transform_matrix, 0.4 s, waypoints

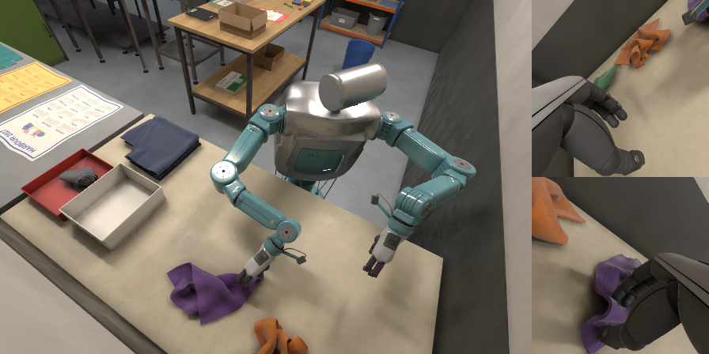R 659 -288 823, 13 -18 -98, 57 -79 22, 38, tips 15 20 124, 21 72 125, 4 74 126. L 635 71 953, 0 0 -100, -88 47 0, 46, tips 15 -17 124, 21 -77 125, 4 -77 125. Base. Camera 900 -304 1684, -61 6 -79, 1 100 7
right matrix: 0.812 0.569 0.131 0.659 0.583 -0.792 -0.179 -0.288 0.002 0.222 -0.975 0.823; gripper: 0.038; thumb: 0.015 0.020 0.124; index: 0.021 0.072 0.125; middle: 0.004 0.074 0.126
left matrix: -0.466 -0.885 0.000 0.635 -0.885 0.466 0.001 0.071 0.000 0.001 -1.000 0.953; gripper: 0.046; thumb: 0.015 -0.017 0.124; index: 0.021 -0.077 0.125; middle: 0.004 -0.077 0.125
base: 0.000 0.000 0.000

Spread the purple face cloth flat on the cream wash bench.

right matrix: 0.822 0.568 0.041 0.659 0.570 -0.819 -0.068 -0.288 -0.005 0.079 -0.997 0.816; gripper: 0.009; thumb: 0.016 0.036 0.121; index: 0.021 0.059 0.123; middle: 0.004 0.065 0.123
left matrix: -0.466 -0.885 -0.001 0.635 -0.885 0.466 0.001 0.071 0.000 0.001 -1.000 0.952; gripper: 0.045; middle: 0.004 -0.078 0.125
